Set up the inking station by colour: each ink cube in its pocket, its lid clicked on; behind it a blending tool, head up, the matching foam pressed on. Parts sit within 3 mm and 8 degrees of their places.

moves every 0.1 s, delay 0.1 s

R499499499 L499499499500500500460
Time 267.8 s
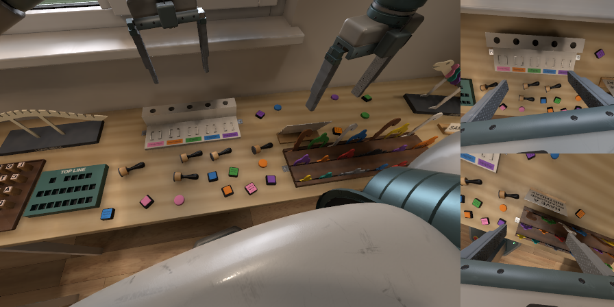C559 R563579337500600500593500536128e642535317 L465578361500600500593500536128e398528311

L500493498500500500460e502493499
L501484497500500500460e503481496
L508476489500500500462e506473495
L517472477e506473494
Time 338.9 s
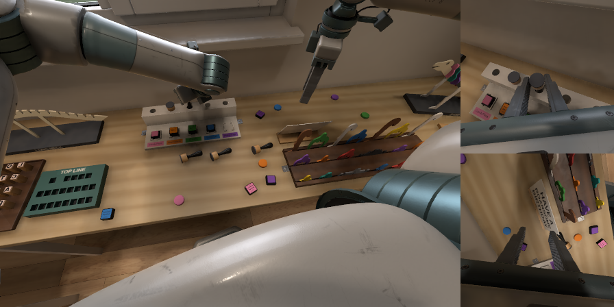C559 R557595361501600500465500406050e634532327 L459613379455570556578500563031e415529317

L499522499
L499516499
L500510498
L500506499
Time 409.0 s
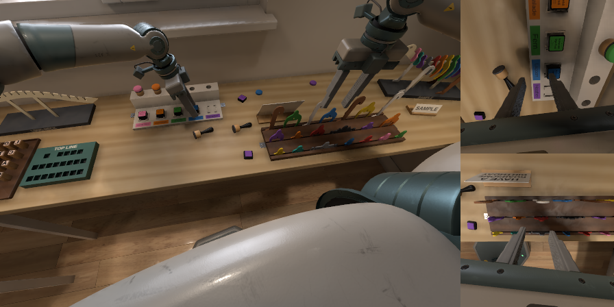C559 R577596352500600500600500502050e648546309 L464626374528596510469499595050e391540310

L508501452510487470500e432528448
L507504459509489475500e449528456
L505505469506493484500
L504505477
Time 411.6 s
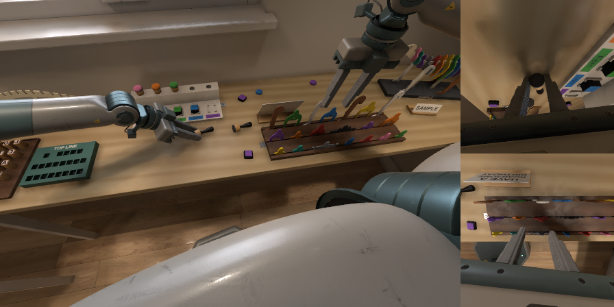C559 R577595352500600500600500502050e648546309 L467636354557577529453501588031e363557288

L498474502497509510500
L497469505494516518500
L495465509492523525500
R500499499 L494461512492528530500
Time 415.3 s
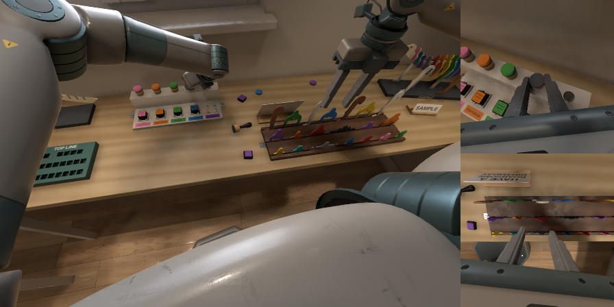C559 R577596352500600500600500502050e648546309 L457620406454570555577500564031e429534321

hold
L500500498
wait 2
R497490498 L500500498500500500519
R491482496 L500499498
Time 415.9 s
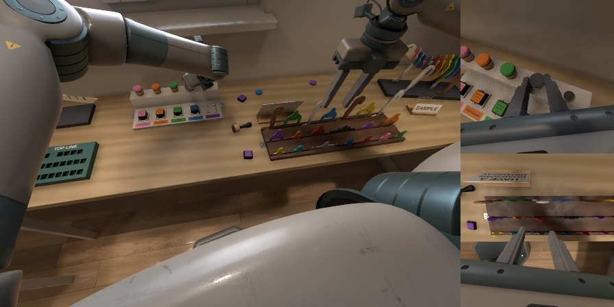C559 R577596352500600500600500502050e648546309 L457621406454569555577500564031e429535321

R476477492 L502491494
R458477487e481476530 L502481489499500499500
R441481482e470466541 L495470477497500497500
R430486478 L484463466494500495500
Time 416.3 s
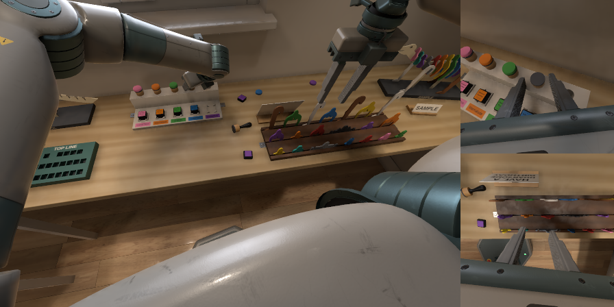C559 R568589349500600500600500502050e645542314 L458618404454570555577500564050e428533321

R425494476 L471458454492500493500
R424503476 L463457447490500492500
R430521478e445477549 L457458442490500492500
R437539480e446489546 L454461439489500492500
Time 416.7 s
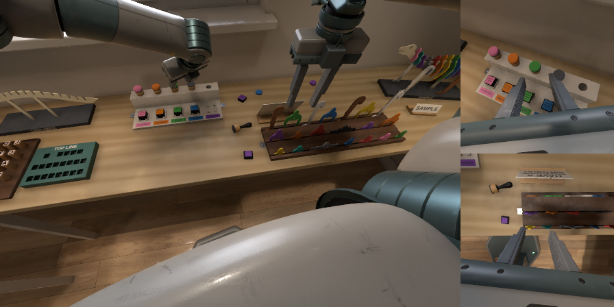C559 R544588342501600501600499502050e630530331 L449605390460578549577499564050e414520315

R448555483e449504542 L452466437489500492500
R455564485e451518540 L451471436489500492500
R462570487e455528536 L449478434489500492500
R466571488e456533532 L448484433489499492500
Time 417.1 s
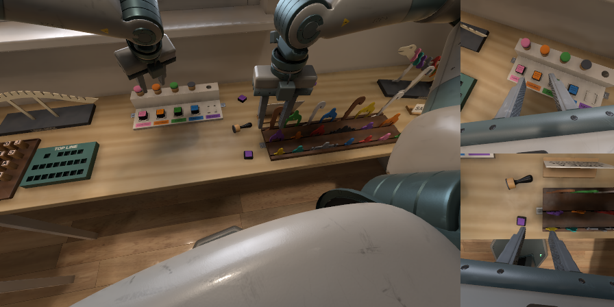C559 R527606337501600500600499502050e612528346 L434594369468586540577500563050e391509300

R472565490 L446490432489499492500
R477555492 L446494431489499491500e438502437
R483540494 L446498431489500491500
R488527495 L447501431489500491500
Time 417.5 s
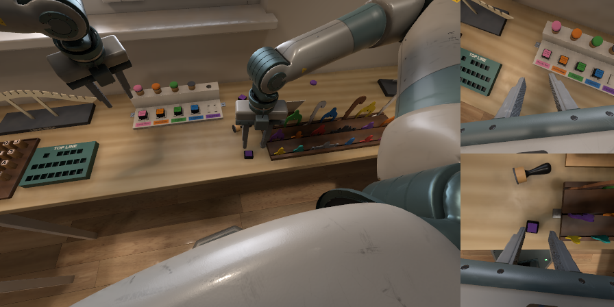C559 R518626334500600500600500502050e598538356 L417590347476593529577499564050e369507280

R494514497 L447503430489500492500
L447504431489500492500e453521426
L447505431489500492500e459524424
L447507431489500492500e465527423
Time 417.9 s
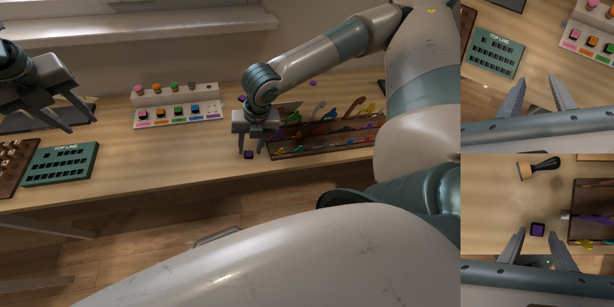C559 R516632333500600500600500502050e594543359 L399591325486597519577499564050e351512256

L447508431489499492500e471531423
L448509432489500492500
L453508439490500493500
L461507448491500494500
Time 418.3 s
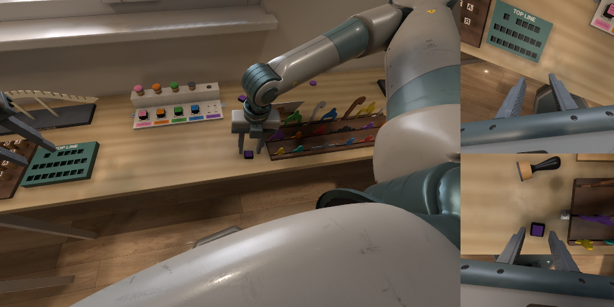C559 R516632333500600500600500502050e594543359 L382594302496600507577499564050e340522229

L472505462
R501500500 L481504475
L490502486498500500500
hold
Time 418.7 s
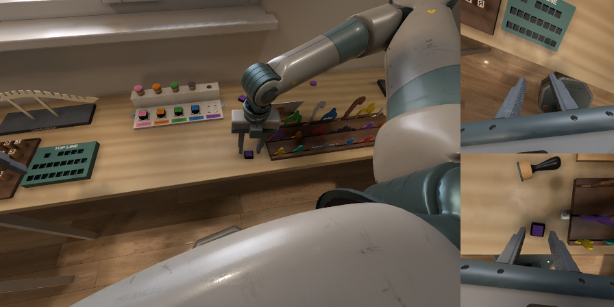C559 R516632334500600500600500502050e594543359 L373596290500600501577499564050e337531213

hold
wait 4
L502498500
hold
hold
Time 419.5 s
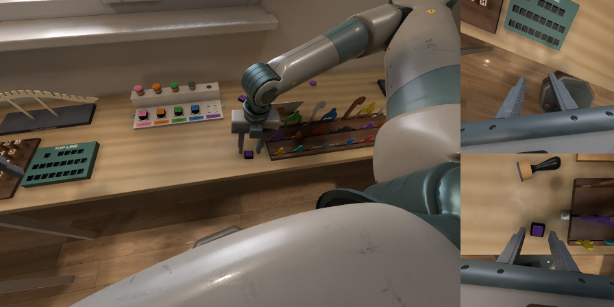C559 R516632334500600500600500502050e594543359 L372596289500600500577500564050e337532212

hold
hold
R501506500
R501512500
R501515500
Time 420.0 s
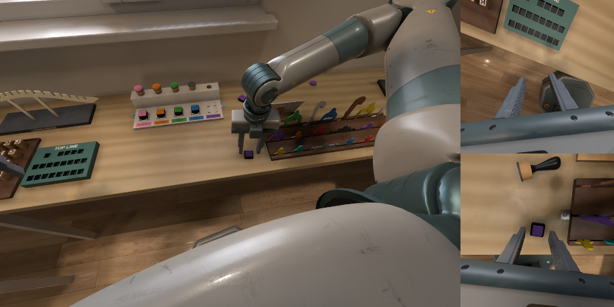C559 R516632334500600500600500502050e594543359 L372596289500600500577500564050e337532212

R501514500
R501510500
R501507499
hold
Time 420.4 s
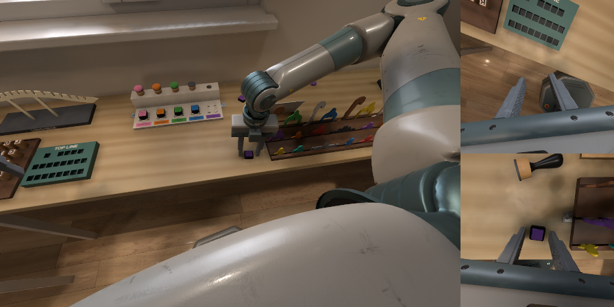C559 R516637334500600500600500502050e594547359 L372596289500600500577500564050e337532212

hold
hold
R501500499500500500478
hold
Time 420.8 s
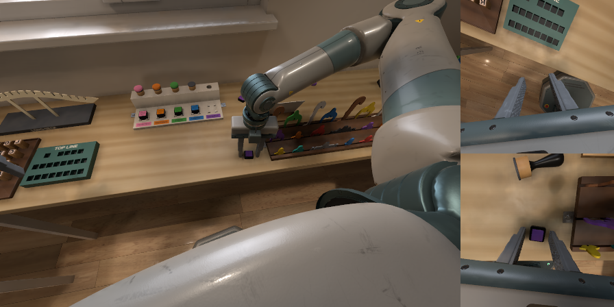C559 R516638334500600500600500502050e594548359 L372596289500600500577500564050e337532212

hold
hold
R501498500
R500491500500500500495
R498482503
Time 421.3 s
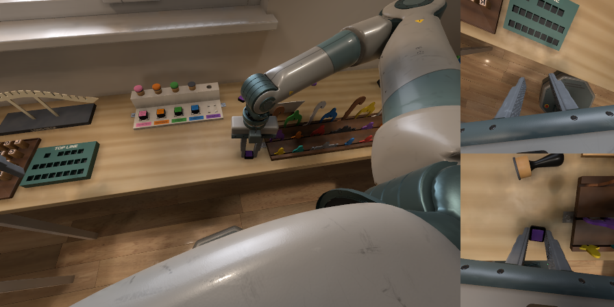C559 R516638334500600500600500502032e594548359 L372596289500600500577500564050e337532212

R492474513501499499500
R484470526500498499500e490477503
R474470540500496500500e482476504
R467474551500496500500
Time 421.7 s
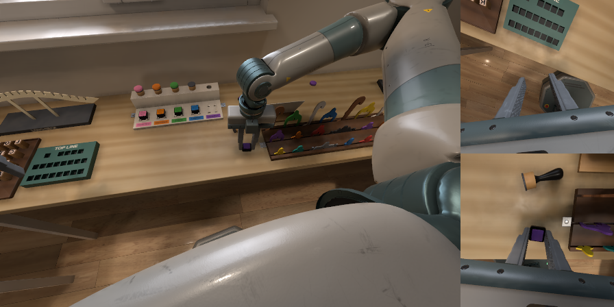C559 R512630339501600500600499503032e592543360 L372596289500600500577500564050e337532212

R463480557501495500500
R462486560501496500500
R462494560501495501500e464500510
R462502560501496501500e462504510
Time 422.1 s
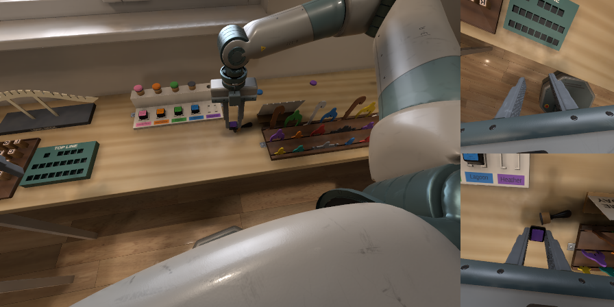C559 R500623358501600500600499509032e584537362 L372595289500600500577500564050e337532212

R462509560501495501500e458509510
R463515559501496501500e457513509
R467518552501496501500 L501499499
R473518544502497500500
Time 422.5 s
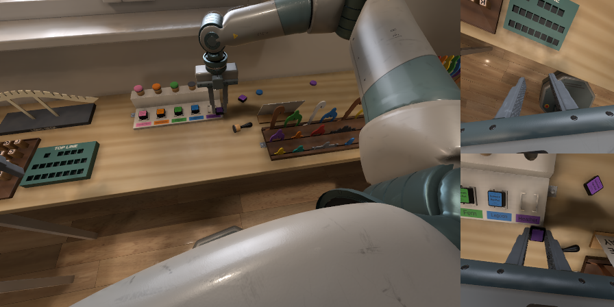C559 R487626378501600499599500514032e571539365 L372596289500600500577500564050e337532212

R482514531502498500500
R489510521
R495505511
hold
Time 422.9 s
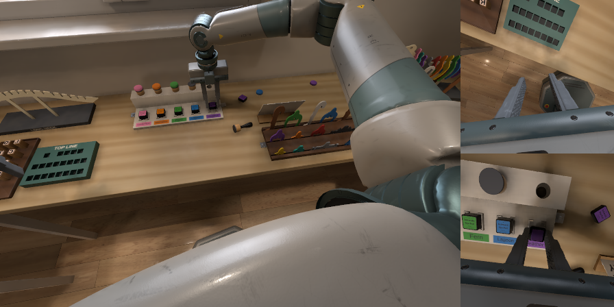C559 R480631388501600500599499516032e561543366 L372596289500600500577500564050e337532211

hold
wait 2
R501503499500499500500
R501506498
R501507498
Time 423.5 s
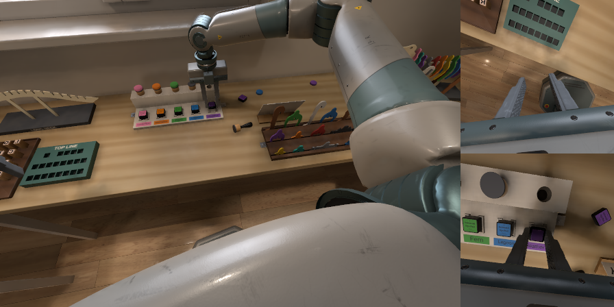C559 R480631389501600501599499516032e560544366 L372596289500600500577500564050e337532211

R501506499500499500500
R501504500
R501504500
R501503499
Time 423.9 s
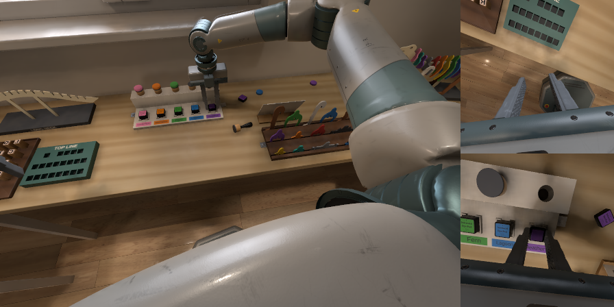C559 R480634389501600501598499518032e559546366 L372596289500600500577500564050e337532211

R501502499
hold
hold
R501501499500500500518
hold
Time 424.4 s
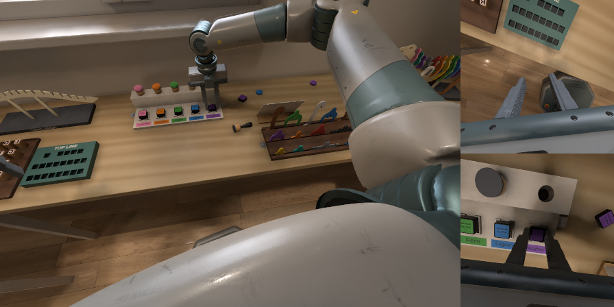C559 R480634389501600501598499518032e559546366 L372596289500600500577500564050e337532212

hold
hold
R501494500500501501500
R502485500
